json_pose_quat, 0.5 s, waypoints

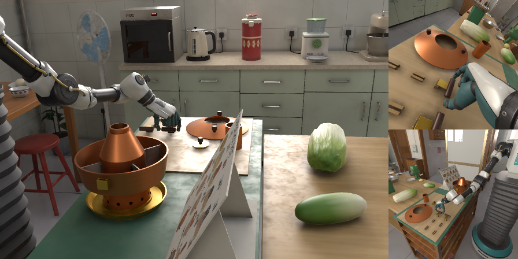R 578 -439 42, 22 4 -97, 17 -99 -1, 42, tips 15 7 125, 15 85 126, 7 44 75, -10 40 66, -22 39 60. Base. Camera -693 -1028 567, 87 33 -36, 34 -94 -4
{"arm": {"position": [0.578, -0.439, 0.042], "rotation": [0.012, -0.990, -0.083, -0.112], "gripper": 0.042, "thumb": [0.015, 0.007, 0.125], "index": [0.015, 0.085, 0.126], "middle": [0.007, 0.044, 0.075], "ring": [-0.010, 0.040, 0.066], "little": [-0.022, 0.039, 0.060]}, "base": [0.000, 0.000, 0.000]}

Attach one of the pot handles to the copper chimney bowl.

{"arm": {"gripper": 0.035, "thumb": [0.015, 0.014, 0.124], "index": [0.015, 0.077, 0.125], "ring": [-0.010, 0.040, 0.067], "little": [-0.021, 0.039, 0.060]}}
